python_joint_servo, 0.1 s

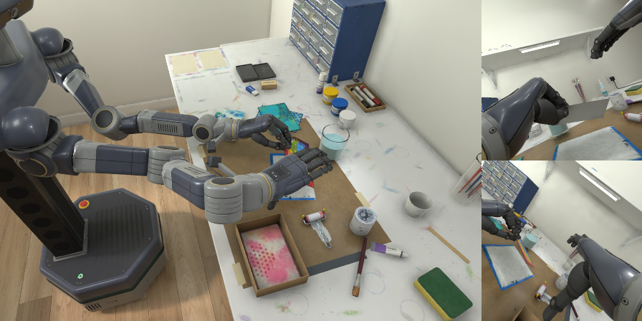R joints 22 86 51 53 9 -96 -64, 644 -472 161, 50 18 -85, 80 29 53, 96, tips 15 -32 111, 21 126 110, 4 124 111, -14 125 109, -31 116 92. L joints -57 76 60 32 -43 4 -3, 691 -307 112, 70 -52 -48, -52 9 -85, 0, tips 15 -39 124, 21 -50 125, 4 -50 126, -13 -47 122, -28 -49 109. Torso joints 330. Camera 392 -879 728, 19 66 -73, 96 -28 0
right.servo_j([0.378, 1.494, 0.896, 0.931, 0.153, -1.677, -1.110])
right.gripper.move(0.096)
right.move_thumb(0.015, -0.032, 0.111)
right.move_index(0.021, 0.126, 0.110)
right.move_middle(0.004, 0.124, 0.111)
right.move_ring(-0.014, 0.125, 0.109)
right.move_little(-0.031, 0.116, 0.092)
left.servo_j([-0.997, 1.328, 1.055, 0.564, -0.746, 0.078, -0.052])
left.gripper.move(0.000)
left.move_thumb(0.015, -0.039, 0.124)
left.move_index(0.021, -0.050, 0.125)
left.move_middle(0.004, -0.050, 0.126)
left.move_ring(-0.013, -0.047, 0.122)
left.move_little(-0.028, -0.049, 0.109)
torso.move(0.330)

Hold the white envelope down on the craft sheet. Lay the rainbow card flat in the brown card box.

right.servo_j([0.378, 1.493, 0.896, 0.932, 0.153, -1.677, -1.110])
right.move_thumb(0.015, -0.036, 0.107)
right.move_index(0.021, 0.130, 0.107)
right.move_middle(0.004, 0.130, 0.108)
right.move_ring(-0.012, 0.131, 0.105)
right.move_little(-0.031, 0.124, 0.085)
left.move_thumb(0.016, -0.045, 0.122)
left.move_index(0.021, -0.047, 0.124)
left.move_middle(0.004, -0.049, 0.125)
left.move_ring(-0.013, -0.048, 0.122)
left.move_little(-0.027, -0.049, 0.109)
